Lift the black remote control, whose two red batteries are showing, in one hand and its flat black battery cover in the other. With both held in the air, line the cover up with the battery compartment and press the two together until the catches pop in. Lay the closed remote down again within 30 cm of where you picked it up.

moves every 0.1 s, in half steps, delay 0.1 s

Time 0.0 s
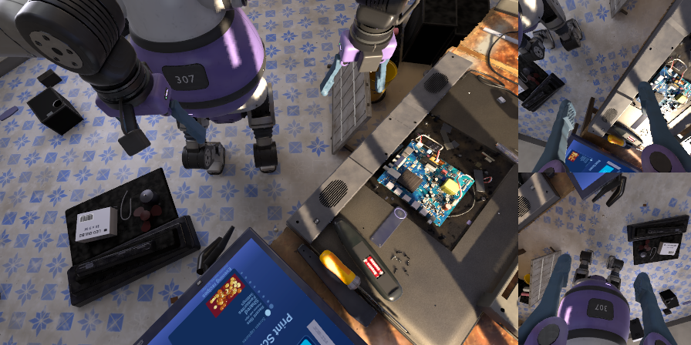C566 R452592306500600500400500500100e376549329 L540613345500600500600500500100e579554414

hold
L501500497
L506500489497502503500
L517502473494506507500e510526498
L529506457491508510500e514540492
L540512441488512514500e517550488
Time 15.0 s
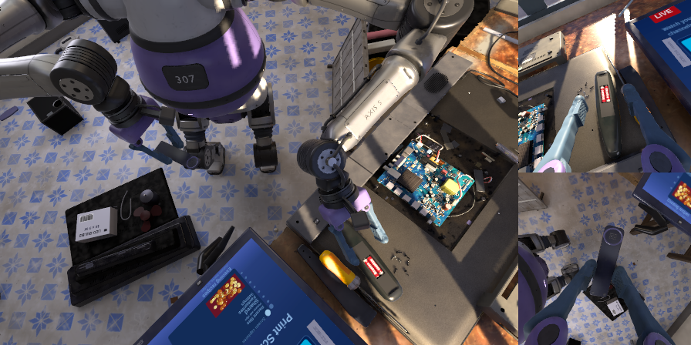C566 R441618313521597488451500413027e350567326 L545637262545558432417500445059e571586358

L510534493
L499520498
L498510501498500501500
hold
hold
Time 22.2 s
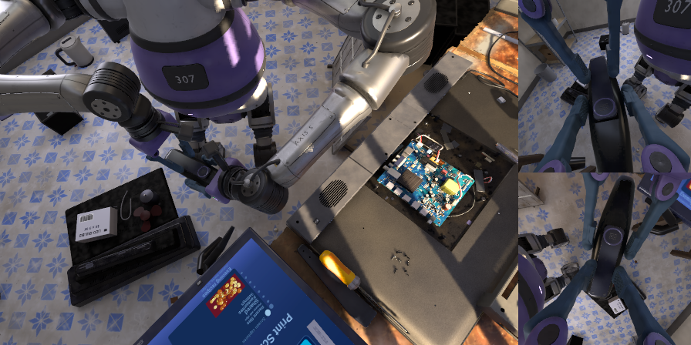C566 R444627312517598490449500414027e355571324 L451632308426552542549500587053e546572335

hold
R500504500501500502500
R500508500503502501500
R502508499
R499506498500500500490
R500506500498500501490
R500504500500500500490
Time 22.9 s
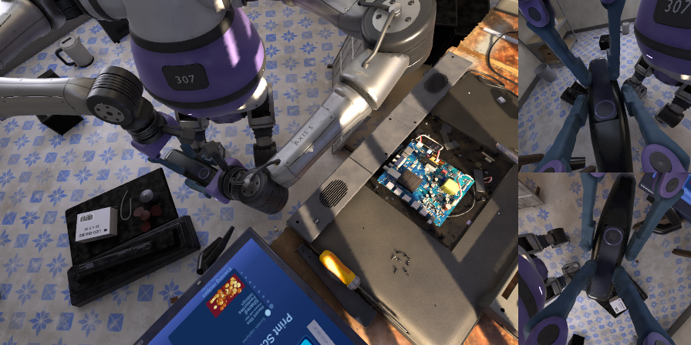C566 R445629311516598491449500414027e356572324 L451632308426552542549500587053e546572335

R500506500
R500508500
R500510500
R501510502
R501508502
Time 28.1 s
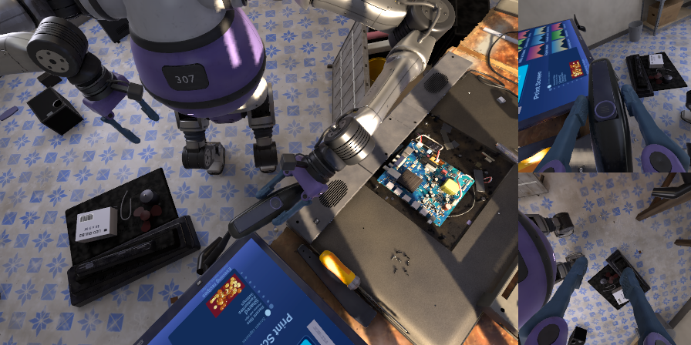C566 R420621332516598490449500414054e331567334 L494635283430552451442500582053e577602375

R500500500 L559498470500446500500
L560500472498446501500
L560500472498446501500
L565500470500442500500
L576500465500434500500
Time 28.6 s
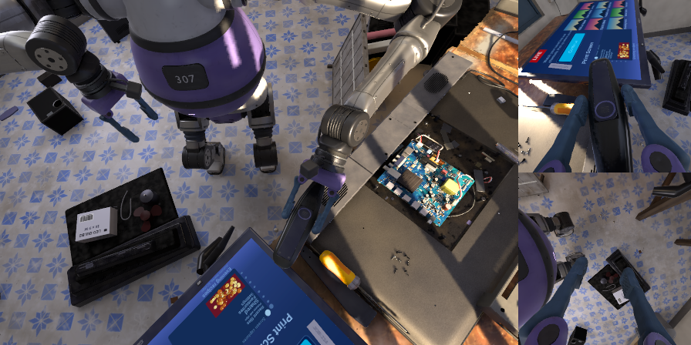C566 R420621332516598490449500414054e331567334 L511635276464552423409500542053e580599381

L588500462498428501500e487528480
L594502461498426501500e479532466
L593506462498428501500e474536459
L584514468500438500500e473528457
L579518470502446499500e480490450
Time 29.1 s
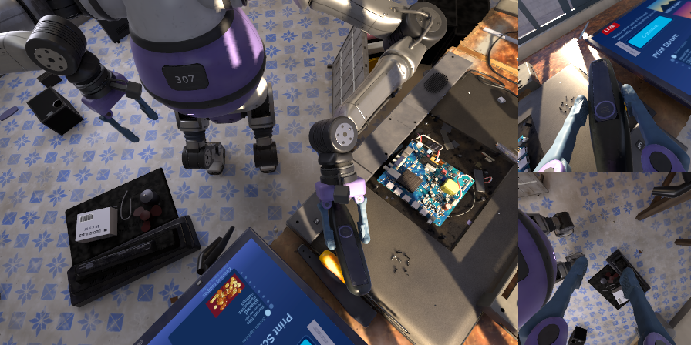C566 R420621332516598490449500414054e331567334 L535636265518551416402499478053e576607375

L565526474502454499500e487454445
L549536481499462498500e485450445
L531546491499476498500e485458456
L514550496500490500500e488460466
L504548500e491458474
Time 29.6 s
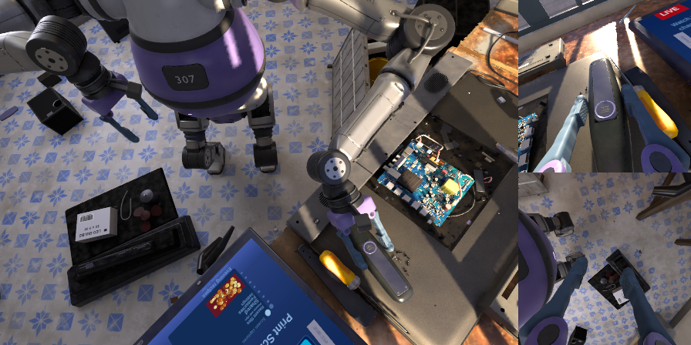C566 R420621332516598490449500414054e331567334 L549646260546551427415500447053e572598362

L501544502e489464474
L501536502e488472477
L501524502e490478482
L498512501e493492490
L500504500e495500493
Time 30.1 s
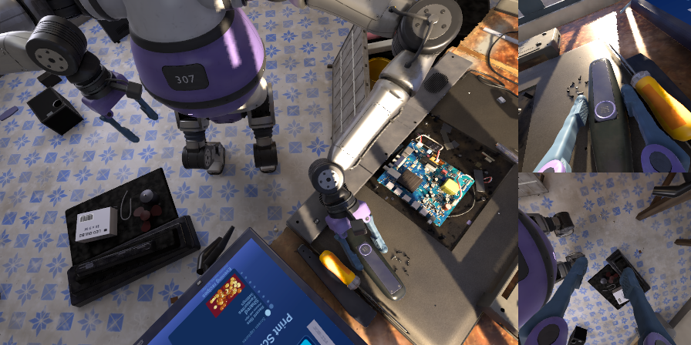C566 R420621332516598490449500414054e331567334 L549655260546551427416500446053e569590356

hold
hold
L501504502500500500510
L500504500500500500508
hold
hold
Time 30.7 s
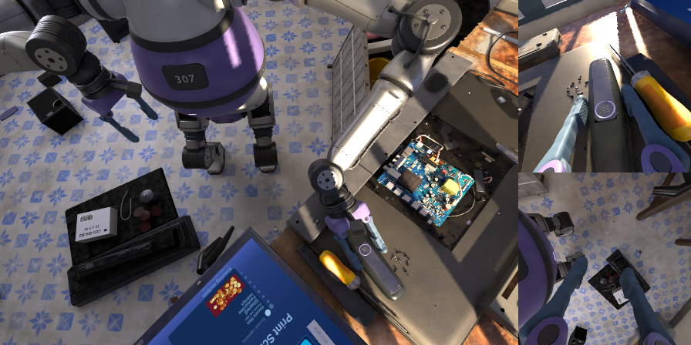C566 R419621332516598490449500414054e331567334 L549655260546551427416500446057e568589355

L500498500
L500482500
L500460500
L497442503
L495432509500500500507
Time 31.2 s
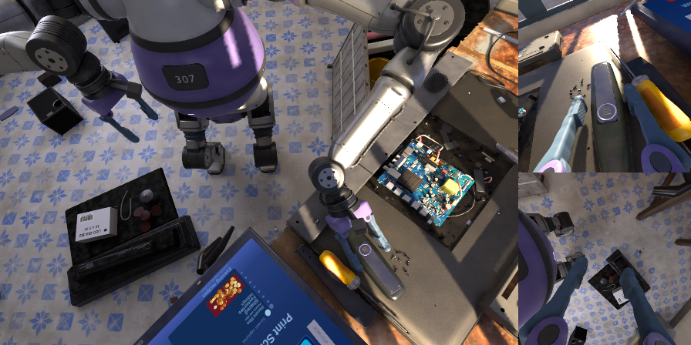C566 R420621332516598490449500414054e331567334 L549651260546551427416500446061e569588356

L484434524e514472518
L475442539500500500509e514474522
L478458536e510484518
L486474523
L493488509
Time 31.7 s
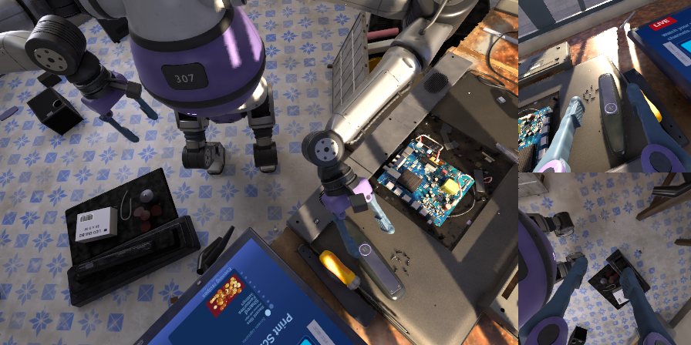C566 R419621332516598490448500414054e331567334 L545635267546551427415500447070e573582362

L499496503
hold
hold
hold
hold
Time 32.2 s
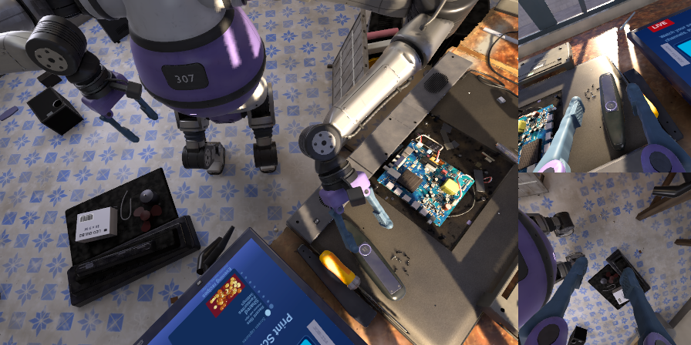C566 R420621332516598490449500414054e331567334 L544633269546551427416500446070e573581362

hold
hold
hold
hold
hold
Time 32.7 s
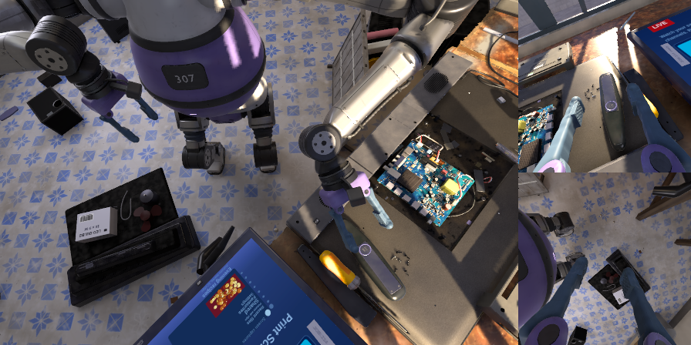C566 R420621332516598490449500414054e331567334 L544633269546551427416500446070e573581362

done
